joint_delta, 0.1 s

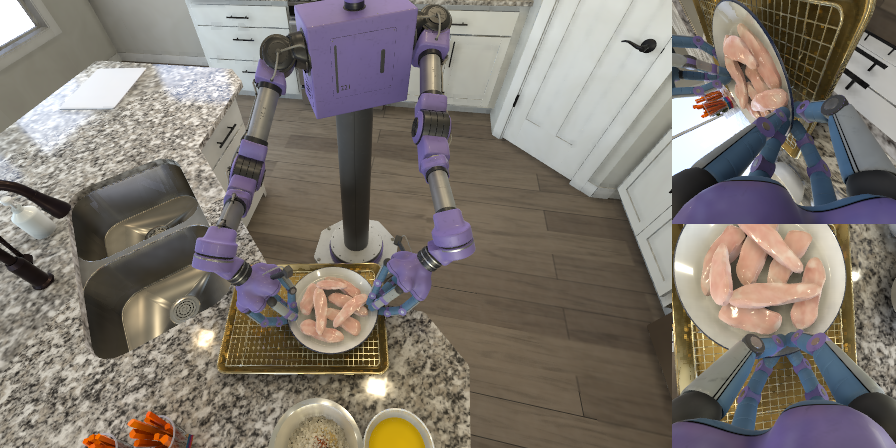R joints 39 30 70 95 -120 102, 719 -404 61, 28 45 -85, 49 -83 -27, 5, tips 0 -5 178, 11 3 180, -2 19 178, -24 3 177. L joints 61 -20 30 61 -90 -10, 759 -186 63, 6 -73 -68, -63 50 -59, 10, tips 0 25 178, 5 5 182, -5 -5 181, -21 3 179. Camera 1103 -338 892, -60 12 -79, 27 96 -6

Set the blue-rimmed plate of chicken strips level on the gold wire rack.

R506510482501507482495t500510495i482497489m508484491r502496499 L527491445495539478490t500492496i481495490m504518490r516494492
